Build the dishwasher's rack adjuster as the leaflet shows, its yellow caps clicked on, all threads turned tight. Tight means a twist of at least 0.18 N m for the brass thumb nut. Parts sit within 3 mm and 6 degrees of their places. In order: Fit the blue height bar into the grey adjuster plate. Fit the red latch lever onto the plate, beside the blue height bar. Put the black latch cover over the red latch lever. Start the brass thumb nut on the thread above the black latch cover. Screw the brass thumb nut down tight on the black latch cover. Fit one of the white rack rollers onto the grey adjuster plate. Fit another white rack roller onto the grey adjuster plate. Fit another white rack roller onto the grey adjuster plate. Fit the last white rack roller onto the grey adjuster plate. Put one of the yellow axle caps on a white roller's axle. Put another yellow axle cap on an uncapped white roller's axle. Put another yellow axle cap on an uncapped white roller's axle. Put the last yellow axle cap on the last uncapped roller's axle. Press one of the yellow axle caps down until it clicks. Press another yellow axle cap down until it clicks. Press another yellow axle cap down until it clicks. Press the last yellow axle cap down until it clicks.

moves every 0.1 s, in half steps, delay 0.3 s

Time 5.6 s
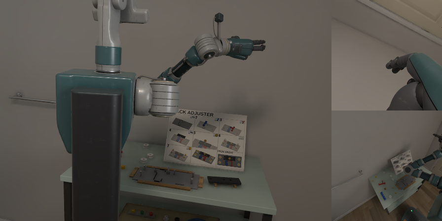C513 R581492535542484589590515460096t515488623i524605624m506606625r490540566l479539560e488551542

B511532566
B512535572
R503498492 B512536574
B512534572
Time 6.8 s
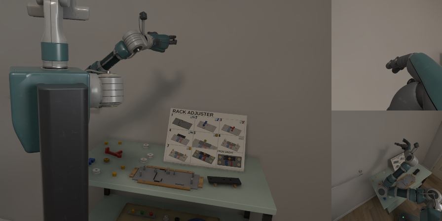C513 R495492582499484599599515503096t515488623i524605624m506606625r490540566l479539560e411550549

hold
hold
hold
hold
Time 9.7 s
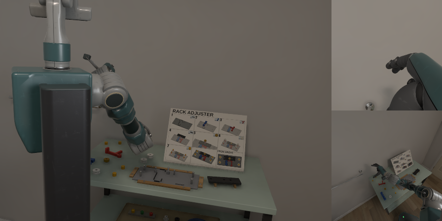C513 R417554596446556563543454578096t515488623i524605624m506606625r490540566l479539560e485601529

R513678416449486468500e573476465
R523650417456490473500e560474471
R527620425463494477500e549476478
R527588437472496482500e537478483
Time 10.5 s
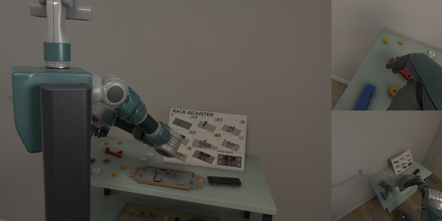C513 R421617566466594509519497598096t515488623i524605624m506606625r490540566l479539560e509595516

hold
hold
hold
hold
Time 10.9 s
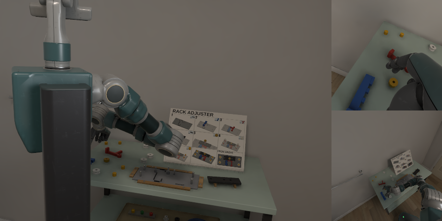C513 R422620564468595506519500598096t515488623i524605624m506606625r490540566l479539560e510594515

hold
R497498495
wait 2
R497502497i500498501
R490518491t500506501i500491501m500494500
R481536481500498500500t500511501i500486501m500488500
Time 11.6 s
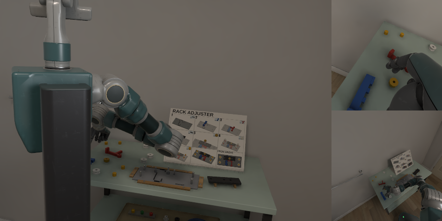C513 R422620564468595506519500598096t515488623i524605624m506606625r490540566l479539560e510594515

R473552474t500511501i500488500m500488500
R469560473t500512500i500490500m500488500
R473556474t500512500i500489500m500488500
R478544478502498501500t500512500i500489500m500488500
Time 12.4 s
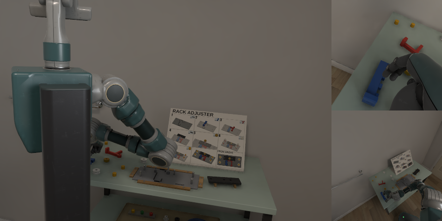C513 R414635558468594506518500598057t515510624i524581626m506583625r490540566l479539560e504603508

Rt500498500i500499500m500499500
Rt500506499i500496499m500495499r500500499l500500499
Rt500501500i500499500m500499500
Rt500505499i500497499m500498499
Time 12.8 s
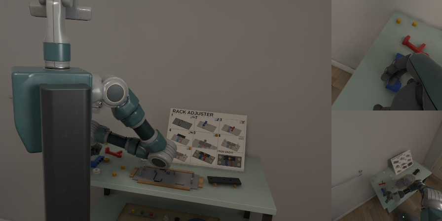C513 R414636558468594506518500598041t515519624i524575626m506575625r490540566l479539560e504603508

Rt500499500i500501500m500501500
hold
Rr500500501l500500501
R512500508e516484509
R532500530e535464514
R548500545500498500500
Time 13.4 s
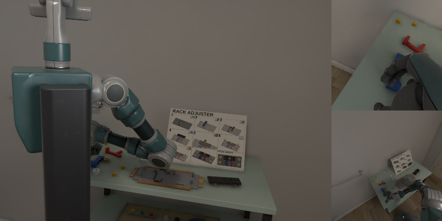C513 R414636558468594506518500598037t515521624i524573625m506573625r490540566l479539559e504603508

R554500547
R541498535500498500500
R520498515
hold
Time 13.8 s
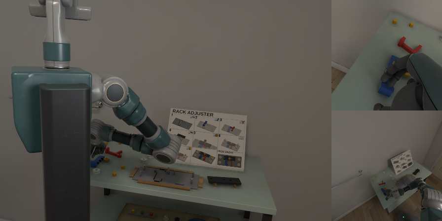C513 R420636563468594506517500599038t515520624i524573625m506573625r490540567l479539560e510597510

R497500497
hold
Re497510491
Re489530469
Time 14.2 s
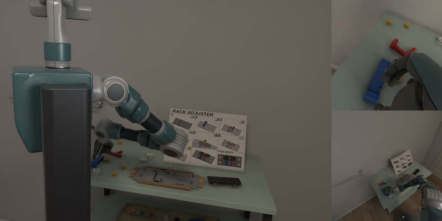C513 R425636568467594505516500599038t515520624i524573625m506573625r490540567l479539560e514592511

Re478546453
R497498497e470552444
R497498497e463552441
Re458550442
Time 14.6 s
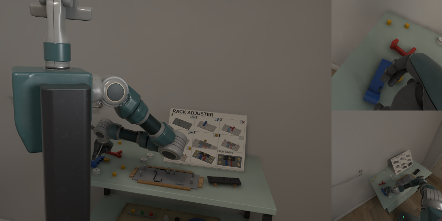C513 R425636568468594505516500599038t515520624i524573625m506573625r490540567l479539560e513595508

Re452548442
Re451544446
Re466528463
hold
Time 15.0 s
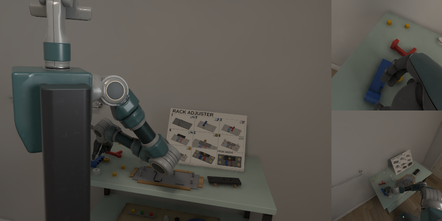C513 R425636568467594505516500599038t515520624i524573625m506573625r490540567l479539560e503609494

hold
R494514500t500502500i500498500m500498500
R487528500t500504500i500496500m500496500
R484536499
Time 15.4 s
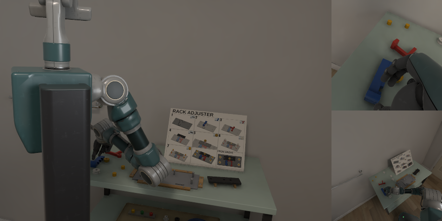C513 R425636568468594505516500599038t515520624i524573625m506573625r490540567l479539560e498612489

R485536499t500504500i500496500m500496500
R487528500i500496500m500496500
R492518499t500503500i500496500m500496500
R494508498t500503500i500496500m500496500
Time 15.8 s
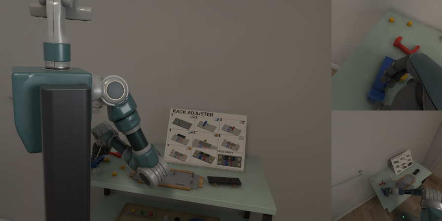C513 R423641568468594505516500599031t515524624i524570625m506570625r490540567l479539560e496614488

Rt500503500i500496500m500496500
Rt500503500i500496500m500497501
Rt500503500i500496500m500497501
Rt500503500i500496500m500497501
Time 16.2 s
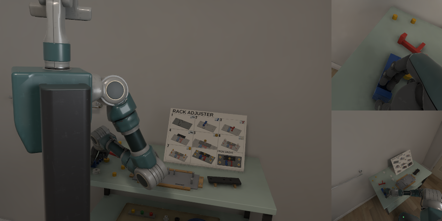C513 R422645569467594506516499599024t515527624i524565625m506565624r490540567l479539560e495615487

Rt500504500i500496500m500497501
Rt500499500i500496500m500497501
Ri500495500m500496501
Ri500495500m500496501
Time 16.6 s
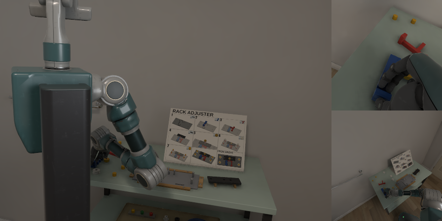C513 R422645569467594506516499599016t515530624i524560625m506561624r490540567l479539560e495615487

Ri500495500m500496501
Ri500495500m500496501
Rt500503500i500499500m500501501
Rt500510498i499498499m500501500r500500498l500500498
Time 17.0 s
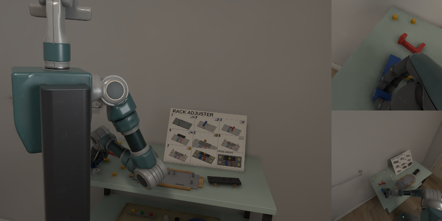C513 R422645569467594506516499599011t515529624i524555625m506555624r490540567l479539560e495615487

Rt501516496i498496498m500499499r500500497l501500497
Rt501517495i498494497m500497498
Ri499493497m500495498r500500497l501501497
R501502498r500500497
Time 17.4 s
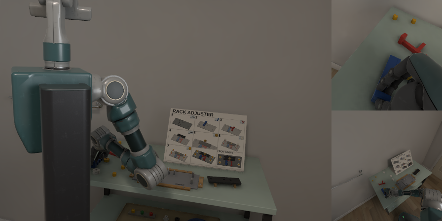C513 R422645569467594506516499599009t515529624i524553626m506553624r490540566l478539559e495615487

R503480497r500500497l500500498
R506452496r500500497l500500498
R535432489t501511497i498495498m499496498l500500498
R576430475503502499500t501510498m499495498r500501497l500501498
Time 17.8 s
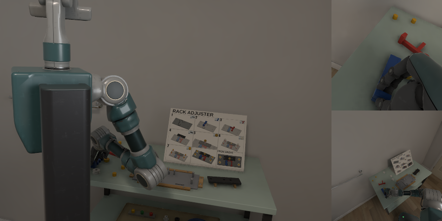C513 R422645568467594506516500599007t515530624i524552625m507553624r490540562l479540556e495615487

R609448463t501512497i498494498m499494497l500501498
R623470454t502513497i498493498r500501498l500501498
R627488454503500499500t502515496i498492497m499493497r500501498
R626498456504500499500l500501499
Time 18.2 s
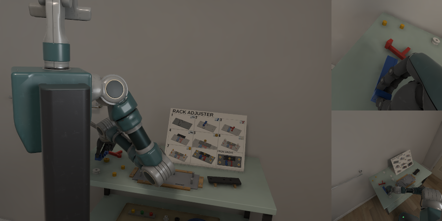C513 R432632565468595507517499599008t515531624i524553625m506553625r490540559l479540553e501611486

R628502456504502499500r499501499
R629502454r499502499e535410377
R629502454503502499500e499434375
R628504456503502499500e474454382
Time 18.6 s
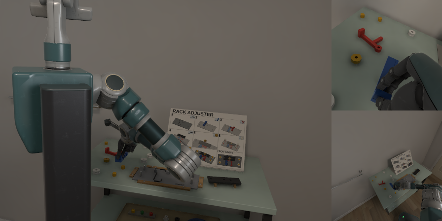C513 R462629555468594509517496598007t515531624i524553626m506553625r490541556l478542551e524589460

R623506459503502499500e465468402
R616510461e464480425
R590520469e468498449
R558526477e473510472
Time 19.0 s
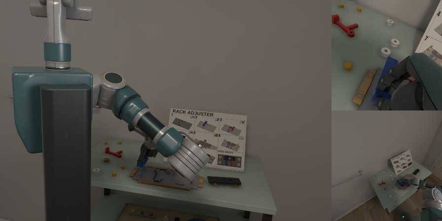C513 R485629546468594511518495598007t515531624i524553626m506553625r490543556l478542551e522579441

R525522489t501512496e483512488
R506510496t501510497i499494497m500495497e492508497
Re500502500
Ri499494498
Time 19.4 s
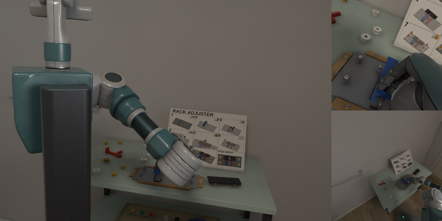C513 R503633540469594512518494598007t515531624i524553626m505553625r490543556l478542551e514578429

hold
hold
R495500503
R494502504
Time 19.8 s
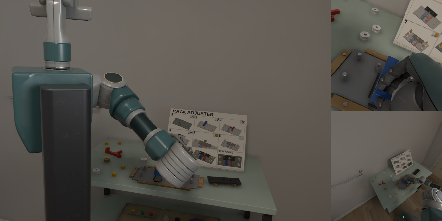C513 R503634540469594512518494598008t515531624i524553626m506553625r490543556l478542551e514578429

hold
hold
hold
R496510505504500499500e485522501
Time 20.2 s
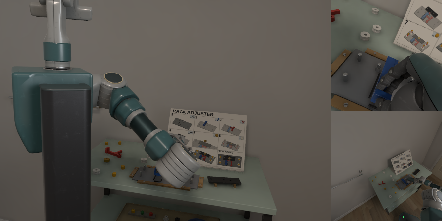C513 R502634540469594511518494598008t515530624i524553626m506553625r490543556l478542551e514579429

R495522509507500498500e468542500
R495530509
R496528505503500499500
hold
R497506501
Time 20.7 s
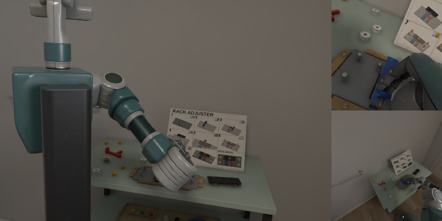C513 R502637541469594514518491598008t515530624i524553626m506553625r490543556l478542551e510585429

hold
hold
hold
hold
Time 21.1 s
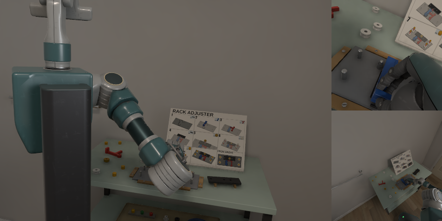C513 R502640542470594515518490598008t515530624i524553626m506553625r490543556l478542551e509586430

R498498499
R500498500
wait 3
R497500501501502498500
R498502499
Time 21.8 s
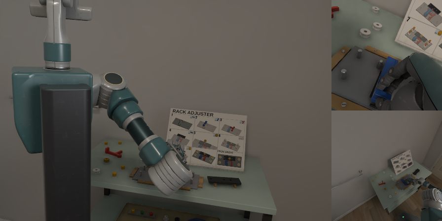C513 R503640542470594515518490598008t515530624i524553626m506553625r490543556l478542551e509585430

R496506499501502498500
R498510499
R497510501
R497508501i498493497
R497508501498500499500t501513497i497492497m500494497
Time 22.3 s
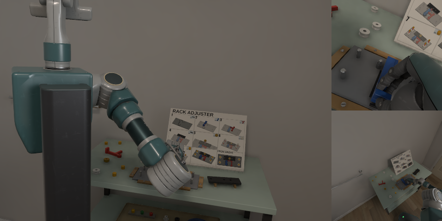C513 R503641542471594516519490598008t515530624i524553626m506553625r490543556l478542551e508586429

R500508500t501514496
Rt501515496i498492497
hold
hold
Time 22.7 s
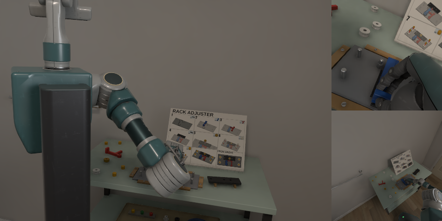C513 R502641542471594516519490598008t516530624i524553626m506552624r490543556l478542551e508587430

R498506499500498500500t500515496
hold
R498508499498498499500
hold
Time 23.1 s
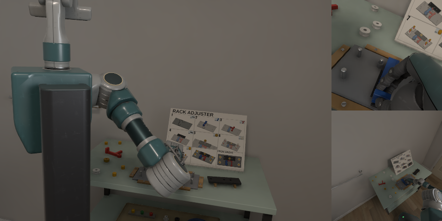C513 R502641542471594516519490598007t516530624i524553626m506552624r490543556l478542551e508587430

hold
R501498498e496504499
R501490498e492506497
R498488499e492504497
